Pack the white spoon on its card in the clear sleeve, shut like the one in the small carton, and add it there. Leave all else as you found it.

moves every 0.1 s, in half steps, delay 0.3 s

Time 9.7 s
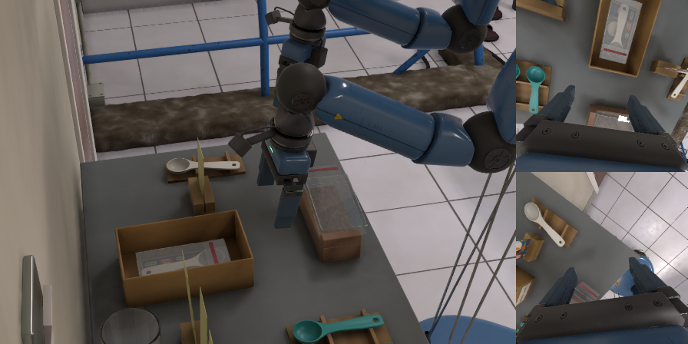C537 R516726622483599496553512584094e600695636 L505720529482598506474489596094e590691529

hold
B502500506
B507501520
B513503537
B518504551
L494504494 B520504558
B520504558
B517504551
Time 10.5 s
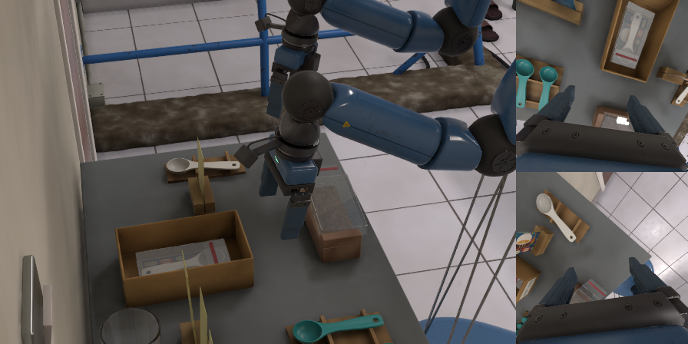C537 R509725609484598494544513589094e591695630 L507720515482598504465489593094e591691523

B512503537
B506501518
hold
hold
hold
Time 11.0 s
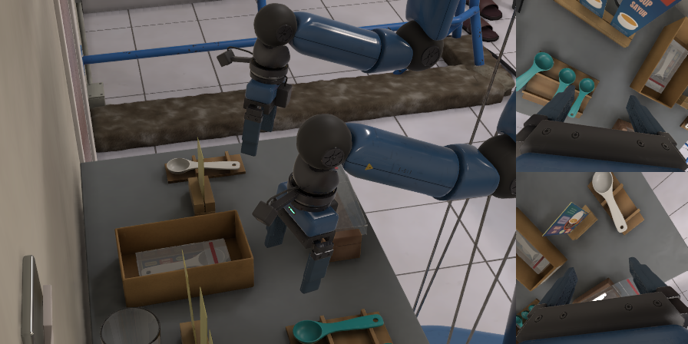C537 R498726583485599493529512595094e576695619 L511721490481598502450489586094e593691513

hold
hold
hold
hold
hold
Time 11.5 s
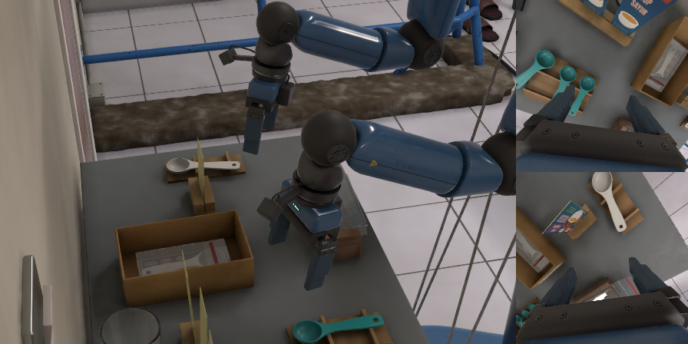C537 R498726585485599492530512595094e576695619 L511720492481598501450489586094e594691514

hold
R495494497493508496460 L503506521507492500500
R485490490488516490460 L505516544517482499500
R475486484480526483460 L510526569527470498500
R467480481474534478500 L516532589534462496500
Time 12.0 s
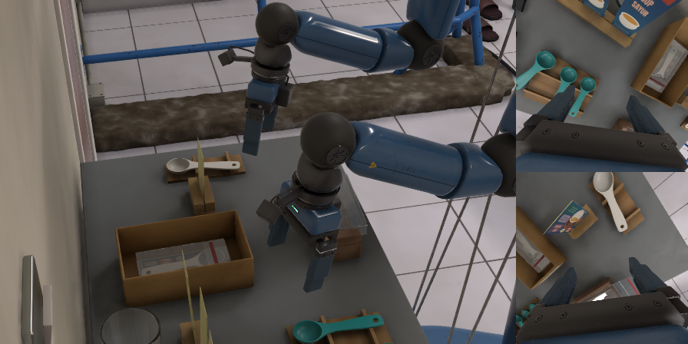C537 R498725584486599491532514594094e575694619 L512721493481598503448487585094e594691514

R463476481471538474500 L523530598539458492500
R462476485469542470460 L529528602541456488500
R462480489469542470460 L534524603542454482500
R460486491470542469468 L536518602543454478500
R457490493471542467500 L541514598542454475500
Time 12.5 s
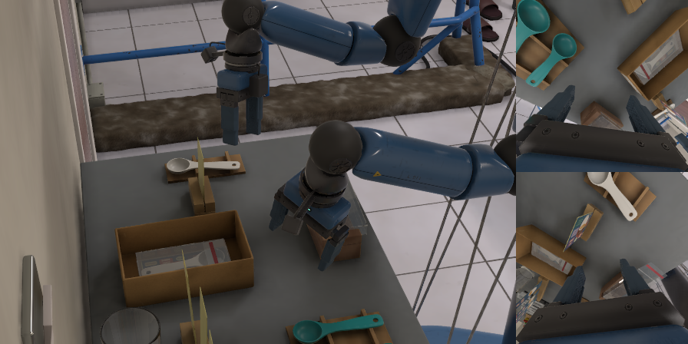C537 R489720579501595469564523573054e561690618 L517729517482594528421469554094e603694519

R456492498471542467500 L545510593541456469500
R456496502471540467500 L546504587539458466500
R458498506473536468500 L545500581537462465500
R466498509479530474500 L540500564530470469500
R476498508486522481500 L529498543521480478500
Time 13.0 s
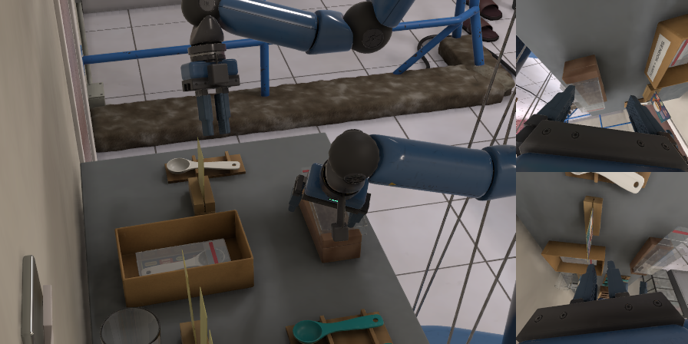C537 R477718578511580442592513536022e549685622 L528732543487582555402482504094e614696522

R488498504492510490500 L515496521512490489500
hold
hold
hold
hold
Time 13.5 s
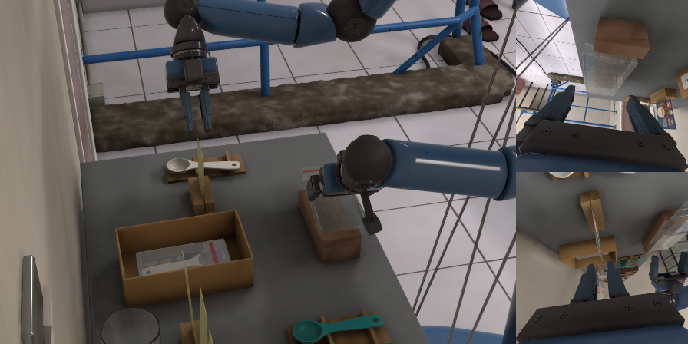C537 R471717580512570430598502519022e544682625 L534732553491574567401500486094e619697523

hold
R502514489 L500516507
R504530479499500502500 L500534512
R505536482 L499544513
R502534489 L498546511
R500524496 L498540506
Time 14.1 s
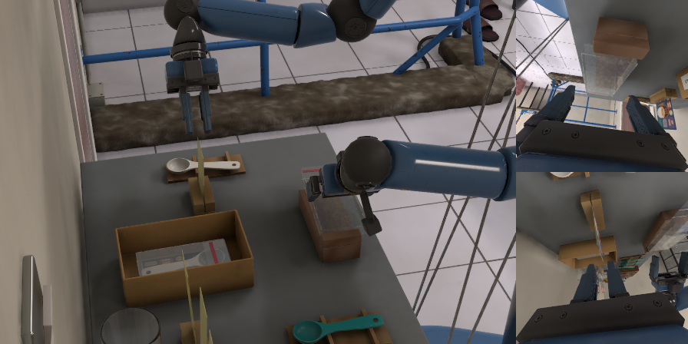C537 R471720578512571430598502520022e544682624 L534735554491574567401500486094e619697523

R500514500 L499528502
L500514500
hold
hold
R500500500500500500478 L500500500500500500486
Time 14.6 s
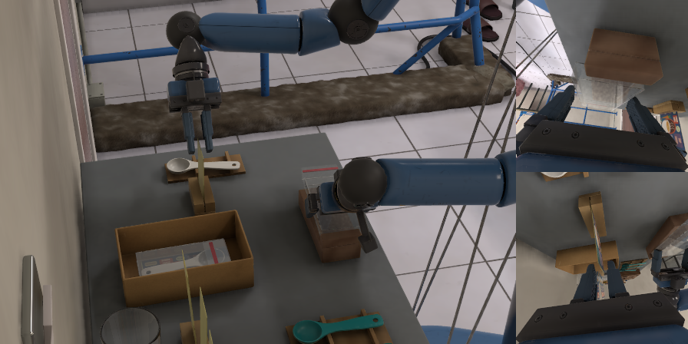C537 R472727576512570430598503520022e544682623 L534745556491574567401500486094e619697523

hold
hold
hold
L502498501
hold
hold
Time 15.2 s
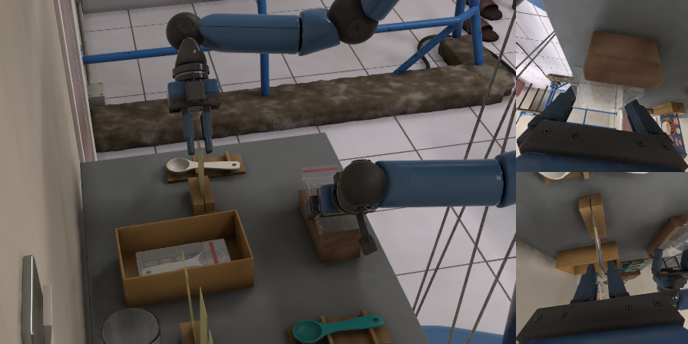C537 R472727576512570430598503520009e544682623 L534745556491574567401500486082e619697523

hold
R503482499 L500484500
R502464501500502500500 L497468501502498501500
R500450504498506496500 L488464500506494502500
R501442510495512492500 L477470499512490503500
R499440516494522487500 L465476499516488505500
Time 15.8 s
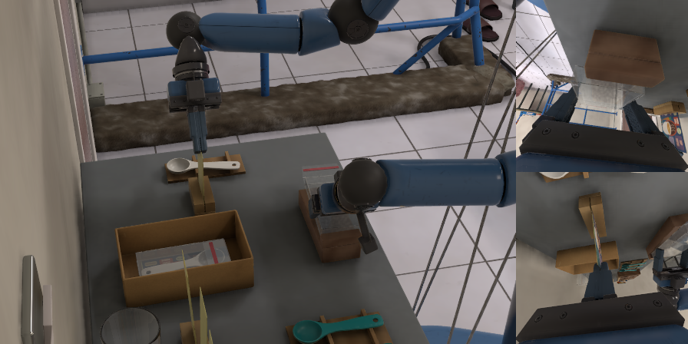C537 R472724576512570430598503519000e545682623 L534743556490574567401500486082e619697523

R500444522490528482500 L462484497517486506500
R501444524489530481500 L461484498520484506500
R503446525490530479500 L461484498520484506500
R503448528491530480500 L459484497519484507500
R503448528490530482500 L461486498519484507500
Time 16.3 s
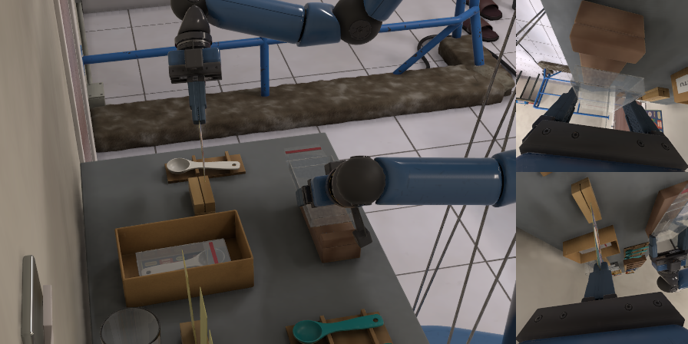C537 R472707581504564424600491498000e548684627 L525736556479562575404499474082e616696523

R505448529489530481500 L462486497520484506500
R507450530490530479500 L462484497520484506500
R507450530491530480500 L463486498517486506500
R508454529491530480500 L471490498513488506500
R513464525490532479500 L485494497508492503500
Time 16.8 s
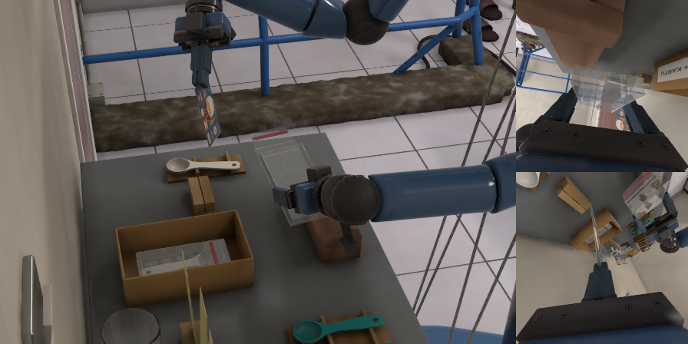C537 R473694588494558419593473474000e552686631 L514732555465547581408499461082e613696522

R516476520489532481500 L496496500
R518492512489530481500
R522506507491530480500
R524518499491530480500
R527524496490530482500
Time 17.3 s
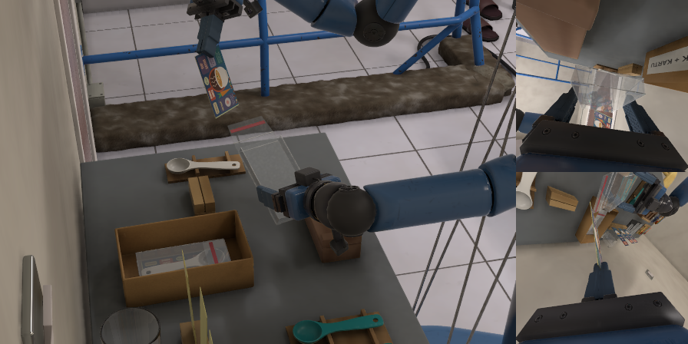C537 R476684595480553418574453452000e559690633 L509730555458539581411500454082e612696522

R529528495490530482500
R530530493490528482500
R524532492493522486500
R518534490495518490500
R514532490495512492500
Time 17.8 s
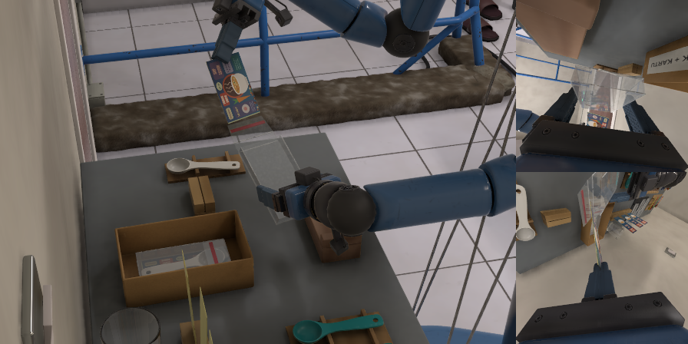C537 R483690595466551421548437439000e576695630 L509730555458540581411500454082e612696522

R508528491497508493500
R503516495
hold
hold
hold
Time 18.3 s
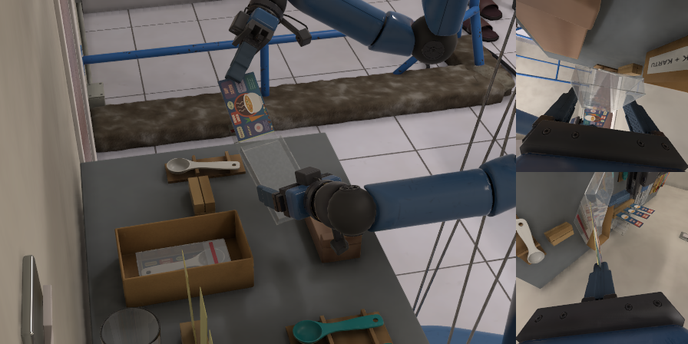C537 R487699592460551424533431436000e585696628 L509730555458540581411500454082e612696522

hold
R505506496498500499500
R508512491497500498500
R511516483
R512516477
R516524472
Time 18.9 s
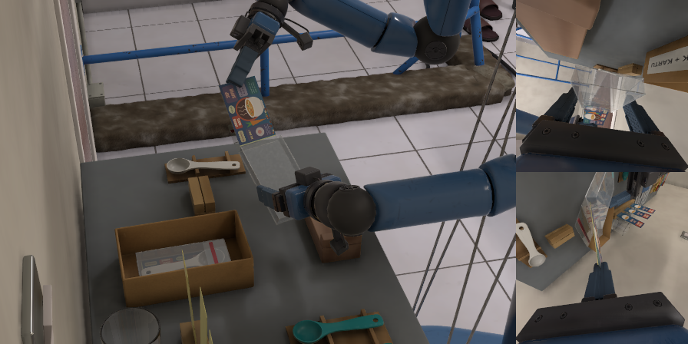C537 R488700591461550423533430437000e586696628 L509730555458540581411500454082e612696522

R518532469
R518534469
R518534469
R517534466
R517534466
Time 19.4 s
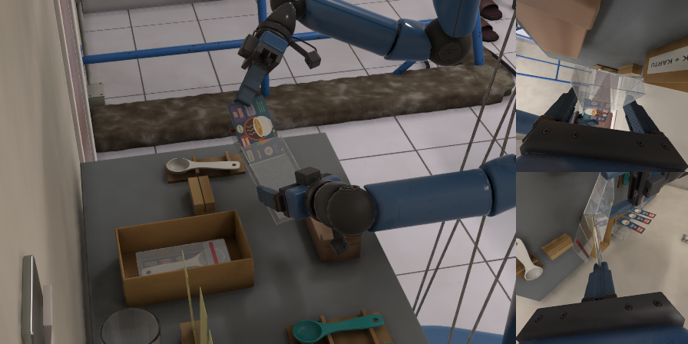C537 R492708584461550423533429437000e593697627 L509730555458540581411500454082e612696522

R516530472
R511524479500502500510
R506512487500500500508
hold
hold
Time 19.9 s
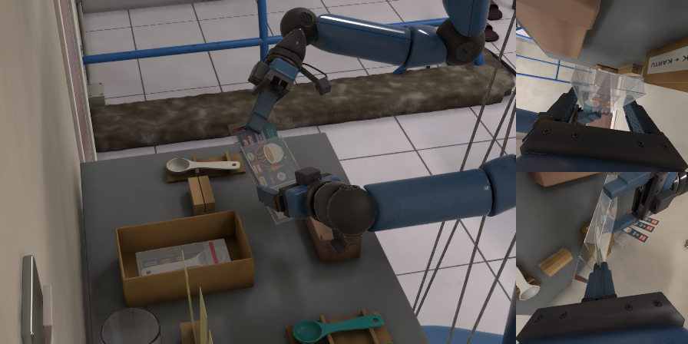C537 R496716575460550423533429437000e599697628 L509730555458540581411500454082e612696522

hold
hold
hold
hold
R496490514501502498500
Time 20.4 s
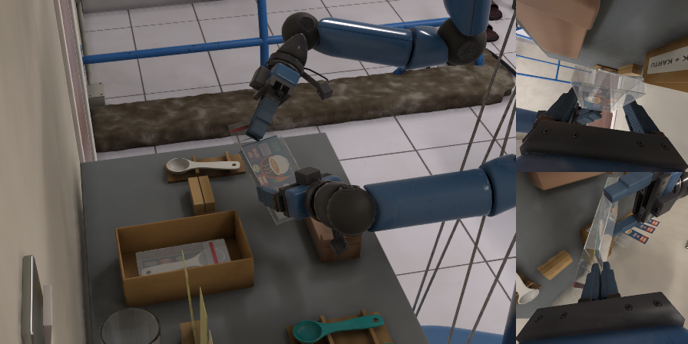C537 R496717575461550423533429437007e599697628 L509730555458540581411500454082e612696522

R489478531505502496500
R483468544509500494500
R480462554513500491500
R477466554515502488500
R474478548516502486500
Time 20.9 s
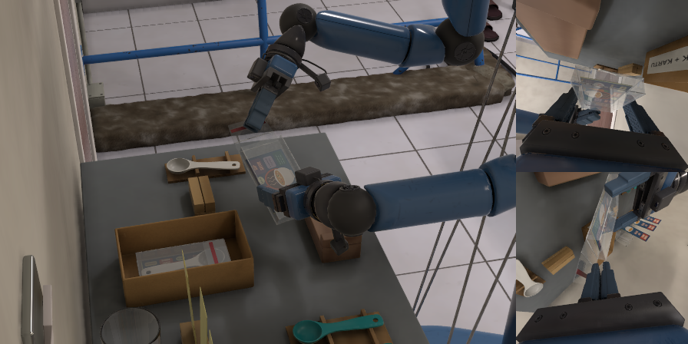C537 R494711582462555426530431434007e595697627 L509730555458540581411500454082e612696522

R470500535521502482500
R468520524527502480540
R466532516530502479540 L496502500497498498500
R466536516531504477540 L488502500493494496500
R466538516531504477540 L486502500492492495500
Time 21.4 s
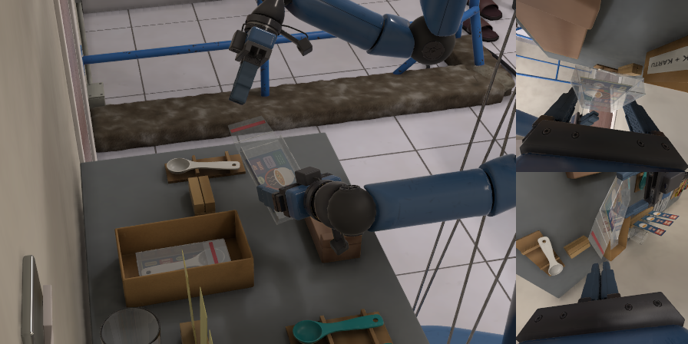C537 R487710592469572437520440422007e579696627 L509730555458540581411500454082e612696522

R466538516530504476540 L486504503490492493500
R466538516531502475540 L486504503488492492500
R463536517531502477526 L487504501488494492500
R464536515531504477500 L486504500490492493500
R466538516531504477500 L486504500490492493500
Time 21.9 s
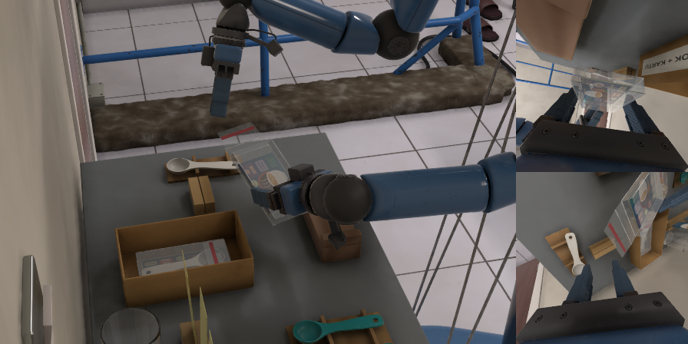C537 R477721597487592462506463408047e561691625 L506731555455549575415501448082e611696522

R464538515531502477500 L487504501490492493500
R464538515530502479500 L487504501490492493500
R462542514526504489500 L487504501490492493500
R459548512520504499500 L487502501490494493500
R462548507511502509500 L493500500493496496500
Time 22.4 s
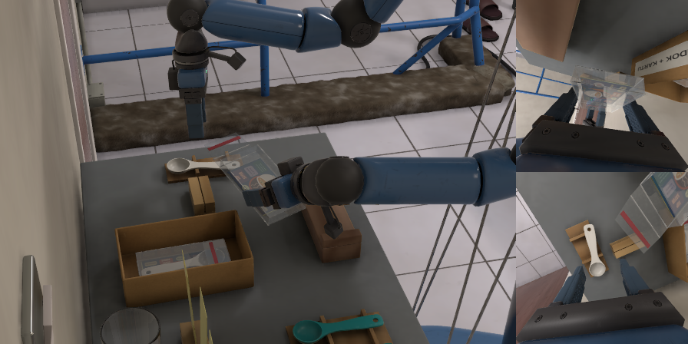C537 R467731601508599490499491400063e541680619 L502732555453559566419501442082e609695523

R469540504504500517500
R484522502500500514500
R497506501
hold
hold
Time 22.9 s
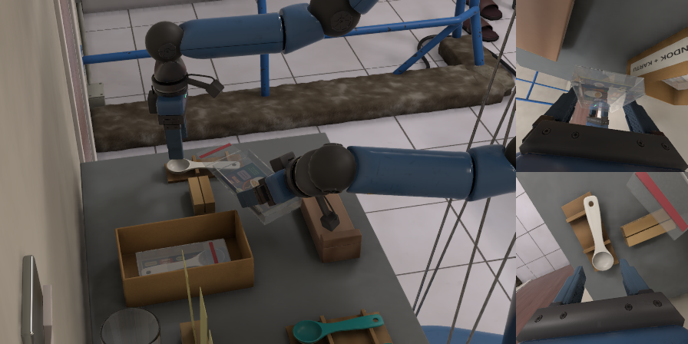C537 R458742603501600500497500400063e536675617 L500733555453564561421500439082e607695523

hold
R500516500
R501534498
R499542497
R498544499500498500500
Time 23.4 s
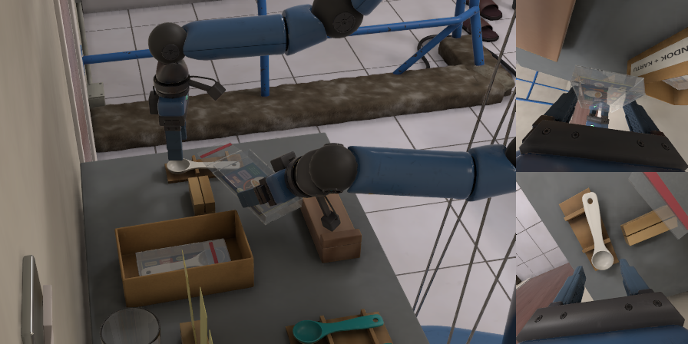C537 R458744603501600500497500400063e536675617 L500733555453564561421500439082e608695523

R500536500
R500524500
R500512500
hold
hold
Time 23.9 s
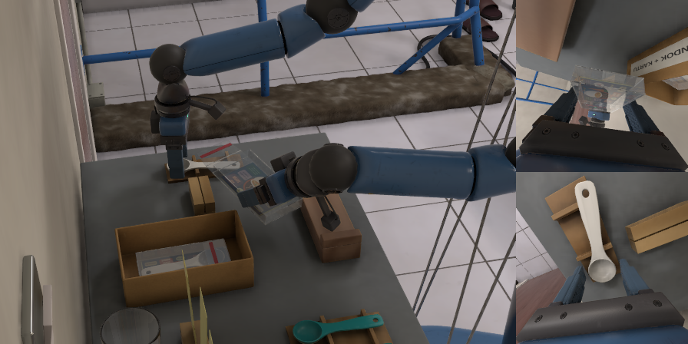C537 R458754602501600500498500400063e533672616 L500733555453564561421500439082e608695523

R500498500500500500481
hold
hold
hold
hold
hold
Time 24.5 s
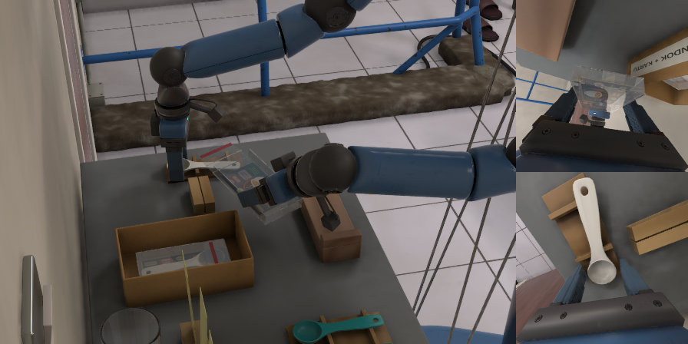C537 R458754602501600500498500400056e533672616 L500733555453564561421500439082e608695523

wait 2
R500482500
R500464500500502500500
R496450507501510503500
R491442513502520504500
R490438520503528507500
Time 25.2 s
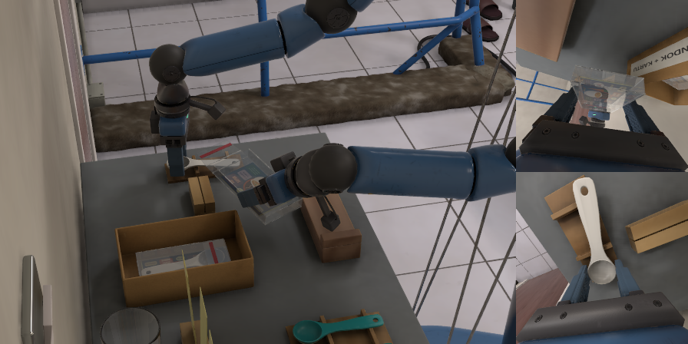C537 R458751602501600500497500400047e534673616 L500733555453564561421500439082e608695523

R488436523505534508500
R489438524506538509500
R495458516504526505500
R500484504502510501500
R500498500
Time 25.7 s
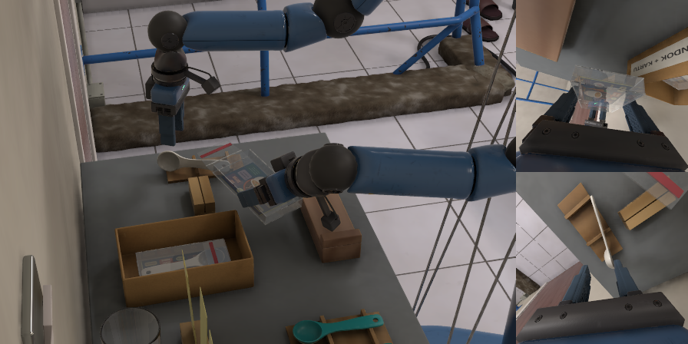C537 R455734608494600504470502405044e537676618 L500733556453564561421500439082e608695523

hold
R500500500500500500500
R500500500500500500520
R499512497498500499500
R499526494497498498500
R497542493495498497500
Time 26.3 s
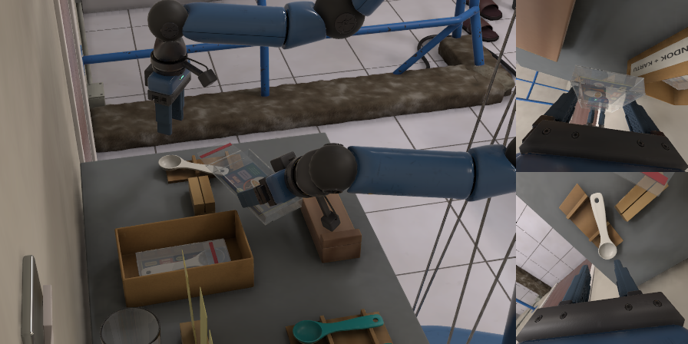C537 R455732608494600505465503406044e537676618 L500733555453564561421500439082e608695523

R495552492493498496500
R495558492493498496500
R495556492494498498500
R497548493494498498500
R498534496
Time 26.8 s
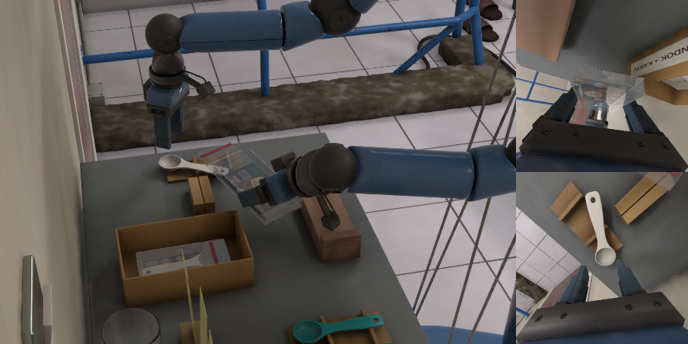C537 R454744606498600500467499406064e533673618 L500733555453564561421500439082e608695523

R500524500
R500518500
R500510500
hold
hold
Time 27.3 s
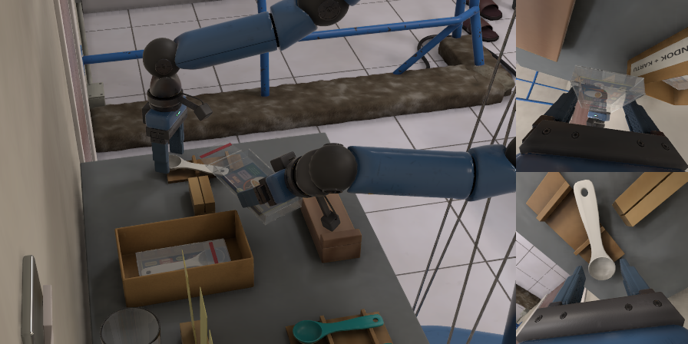C537 R453753606499600497468497405064e529669618 L500733555453564561421500439082e608695523

R502500501500500500480
hold
hold
hold
hold
hold
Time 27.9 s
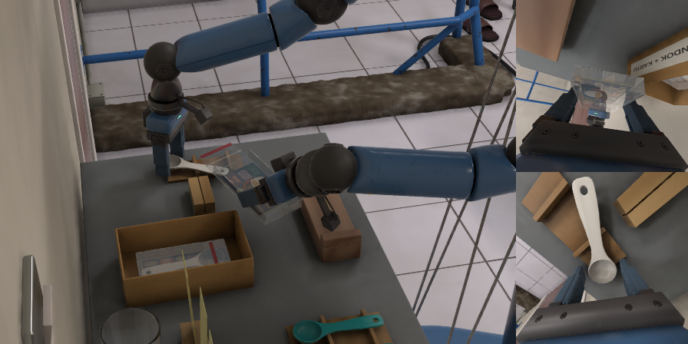C537 R453754606499600497468497405050e529669618 L500733555453564561421500439082e608695523

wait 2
R501484498
R500468500500502500500
R500452504502508501500
R498438511503514502500
R498426518506522506500
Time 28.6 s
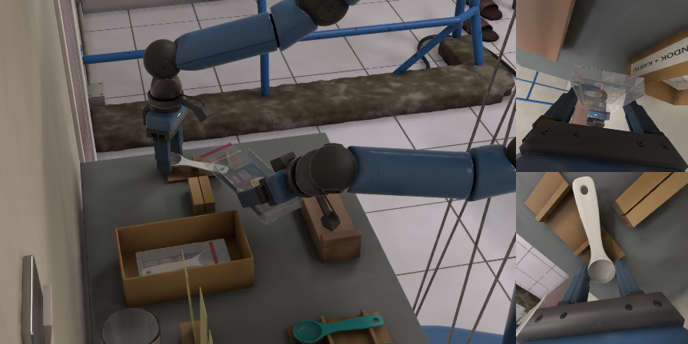C537 R453751605499600497467497406047e530670618 L500733555453564561421500439082e608695523

R500422522509528508500
R504422519509532508500
R507428512507534507500
R516446498509532508500
R524464485509532508500
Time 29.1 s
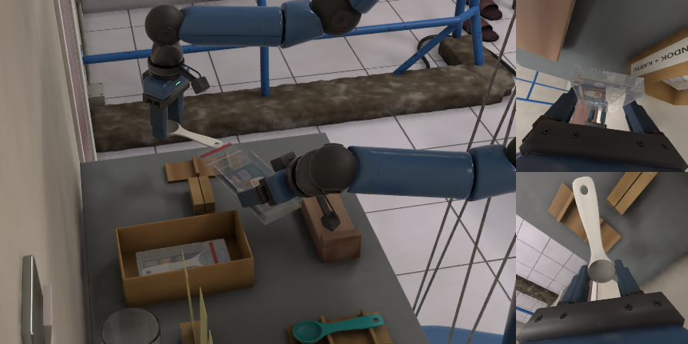C537 R453731610493600504447500415047e537676619 L500733556453564561421500439082e608695523

R532480473507530507500
R535490468507528507500
R534502470506520506500
R528510475503512502500
R523514479502508501500
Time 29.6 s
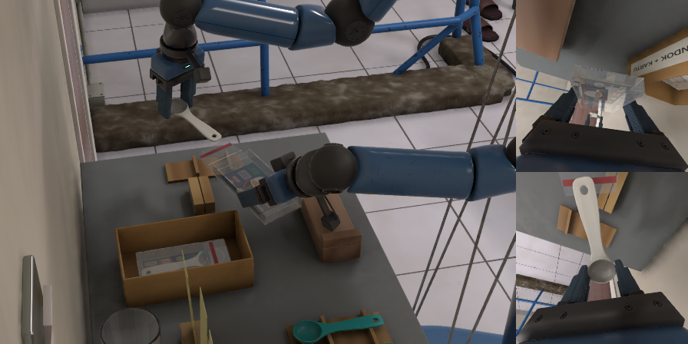C537 R460722605488598515425500434047e543681615 L500733555453564561421500439082e608695523

R517512485
R510506492
R504500498
hold
hold
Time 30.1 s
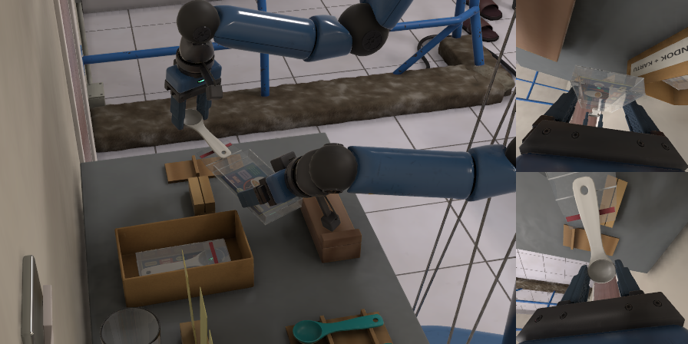C537 R466724600487598517421500439047e548683613 L500733556453564561421500439082e608695523

R500500500
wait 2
R505500492499502502500
R514502483
R523504472499500502500
R528508464
R533510457
